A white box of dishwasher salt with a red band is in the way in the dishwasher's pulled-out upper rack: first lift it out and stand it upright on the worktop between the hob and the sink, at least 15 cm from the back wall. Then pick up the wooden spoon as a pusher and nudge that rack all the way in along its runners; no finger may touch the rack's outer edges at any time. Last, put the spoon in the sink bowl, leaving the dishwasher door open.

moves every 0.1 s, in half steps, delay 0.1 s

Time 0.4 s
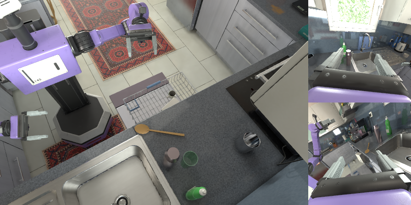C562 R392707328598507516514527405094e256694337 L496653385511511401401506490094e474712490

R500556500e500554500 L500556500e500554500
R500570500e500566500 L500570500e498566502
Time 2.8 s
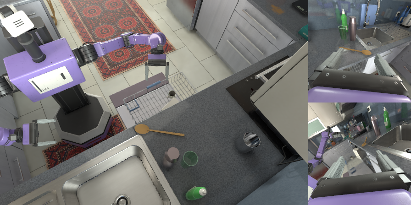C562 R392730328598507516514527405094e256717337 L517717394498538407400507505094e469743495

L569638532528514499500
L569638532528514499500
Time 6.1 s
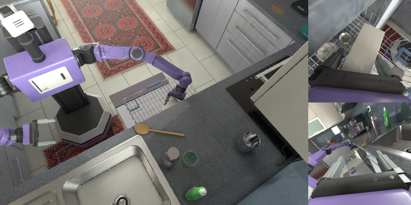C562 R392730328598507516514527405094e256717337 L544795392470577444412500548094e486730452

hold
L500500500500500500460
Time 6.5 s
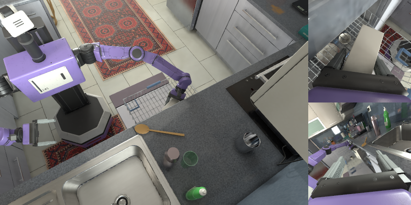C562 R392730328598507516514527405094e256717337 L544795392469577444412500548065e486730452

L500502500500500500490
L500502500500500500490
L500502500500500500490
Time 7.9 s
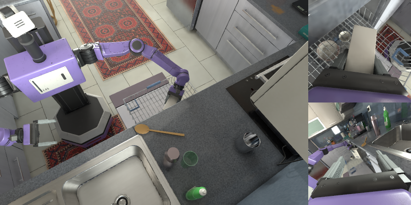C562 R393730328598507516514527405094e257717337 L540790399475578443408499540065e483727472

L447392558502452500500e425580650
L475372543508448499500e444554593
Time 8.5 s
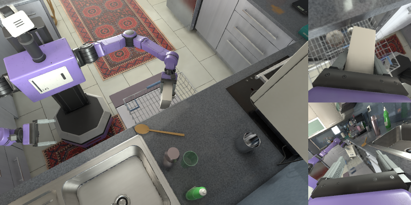C562 R392730328598507516514527405094e256717337 L535763408498583445400499501064e473736490

L512328488497454496500
L503326483491456496500
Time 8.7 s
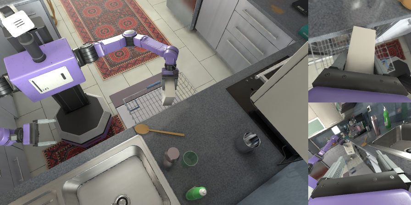C562 R393730328598507516514527405094e256717337 L537751407506584446401500488064e474734489

R496498501 L496326478485458495500
L490330477481460495500
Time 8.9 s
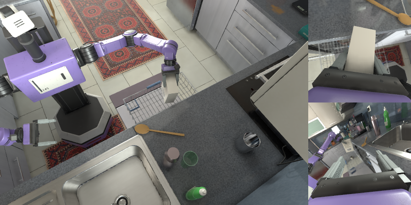C562 R393730328598507516514527405094e256717337 L537736405515582444403500475064e475732487

L488356480481466495500
L489390484485476497500
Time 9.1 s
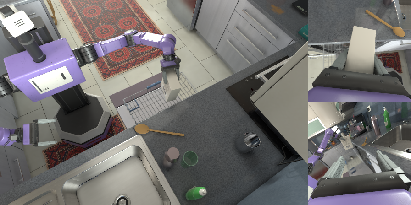C562 R393730328598507516514527405094e256717337 L537727404519580443405500468064e477730486

L492432489489486496500
hold
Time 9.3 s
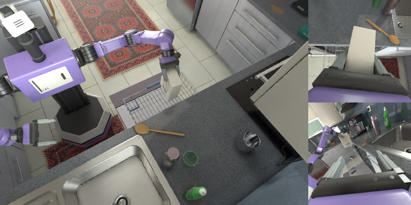C562 R392730328598507516514527405094e256717337 L536721403523578441407500463064e477728485

hold
hold
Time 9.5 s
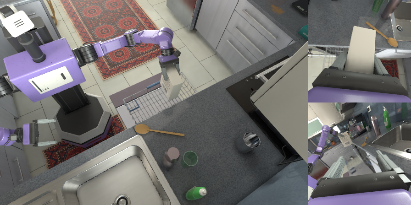C562 R393730328598507516514527405094e256717337 L536720403524577441408500462064e477728484

hold
hold
hold
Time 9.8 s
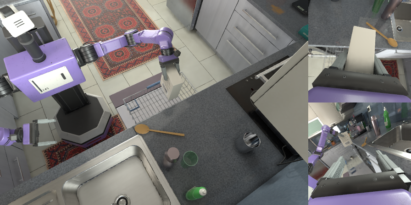C562 R393730328598507516514527405094e256717337 L536720402524577441408500462064e477728484

L494492503
L494490503
hold
L494490501
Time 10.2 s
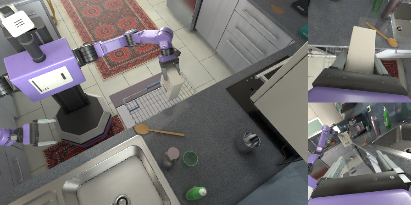C562 R393730328598507516514527405094e256717337 L536720403524577441408500462064e477728484

hold
hold
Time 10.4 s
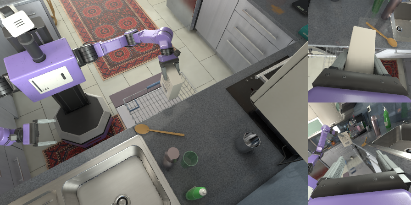C562 R393730328598507516514527405094e256717337 L536720403524577441408500462064e477728484

hold
L513492479498494498500
L532490454498488498500
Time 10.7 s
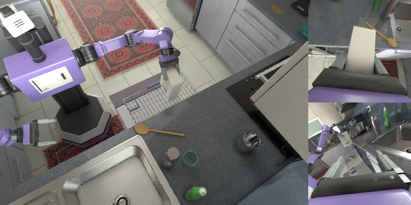C562 R393730328598507516514527405094e256717337 L536719402524577441408500462064e477728484

L557488421497482496500
L575488395497476496500
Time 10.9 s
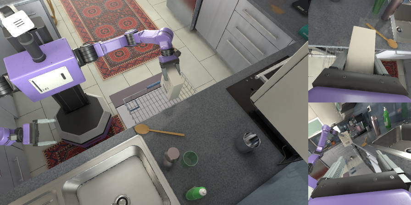C562 R393729328598507516514527405094e256717337 L538719399526576441409499459064e479725481

L584488381497472496500
L589486376495470495500
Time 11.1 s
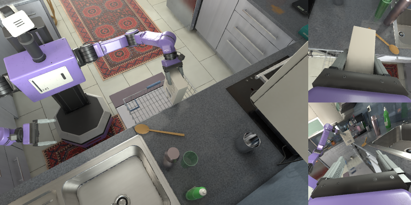C562 R393730328598507516514527405094e256717337 L544719391530576442411500454064e481720475

L588488379497470494500
L581492384497472494500e513452368
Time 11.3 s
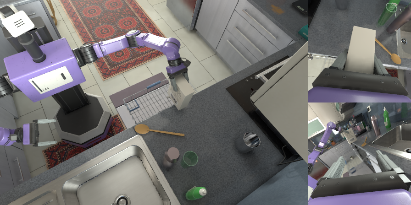C562 R393730328598507516514527405094e256717337 L552719382535575444415500447064e483715466

L566504405497476496500e507470383
L550518426497482496500e502488412
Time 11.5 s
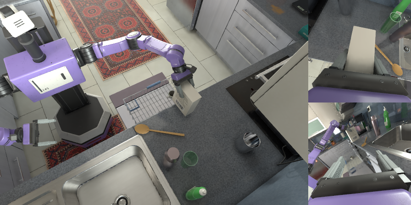C562 R393730328598507516514527405094e256717337 L558719373539575446419500441064e484711456

L532536452
L521542472
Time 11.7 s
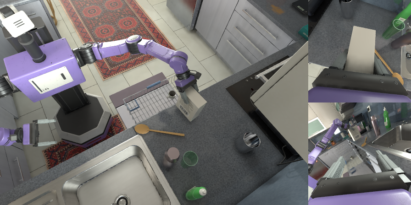C562 R393730328598507516514527405094e256717337 L562721367542574448422500437064e484711450

L510538486498496498500
L503524493
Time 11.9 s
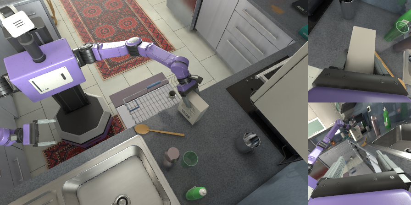C562 R393730328598507516514527405094e256717337 L564725365543574448423500436064e484712449

L500510498
L496498501500500498500
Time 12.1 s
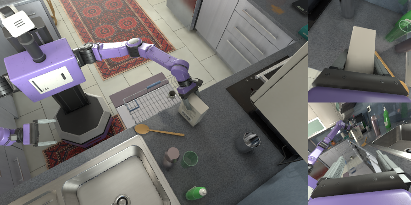C562 R393730328598507516514527405094e256717337 L565728364544574448424500435064e484713449

L496494503
hold
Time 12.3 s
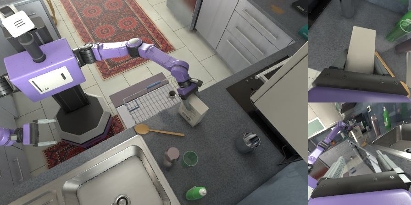C562 R393730328598507516514527405094e256717337 L565728364544573448424500435064e484713449

hold
hold
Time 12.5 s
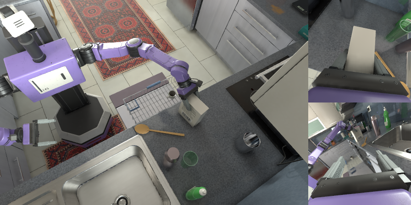C562 R393730328598507516514527405094e256717337 L565728364544573448423500436064e484713450

hold
L496496503
L498500500502500500530
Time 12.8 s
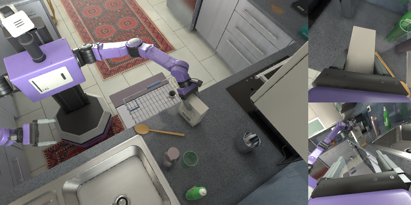C562 R393730328598507516514527405094e256717337 L565728364544573448423500436064e484713450

L498502500
hold
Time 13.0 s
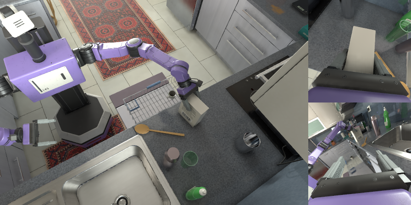C562 R392729328598507516514527405094e256717337 L564727364544573448423501436094e484713449

hold
L498504502
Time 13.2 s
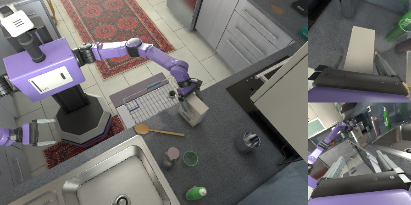C562 R392730328598507516514527405094e256717337 L564728364544574448423501436094e484713449

L484498521
L463492543
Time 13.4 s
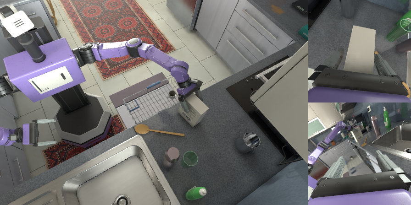C562 R392730328598507516514527405094e256717337 L564728364544574449423501436094e484713450

L440488574
L423486591500498500496
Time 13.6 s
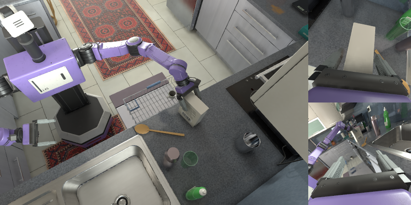C562 R392730328598507516514527405094e256717337 L561727369544573449423501436094e484715457

L406494586500492500500
L393502560500484502491
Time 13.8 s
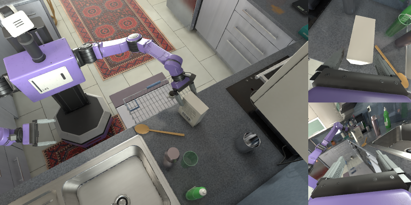C562 R392729328598507516514527405094e256717337 L552726377546573449425501434081e483718466

L390518510500474502500
L394530462500464502492
